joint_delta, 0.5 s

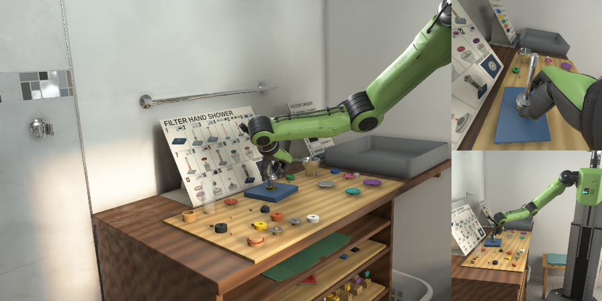R joints 18 40 63 -110 154, 360 -603 71, 8 -41 -91, -98 -19 0, 22, tips 14 21 125, 15 73 126, 6 45 63, -10 43 56. Torso joints 771. Base. Camera 914 514 427, -33 -92 -21, -93 35 -6

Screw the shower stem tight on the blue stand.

R302551714629452512t500491500i500509500m500499507r500497505
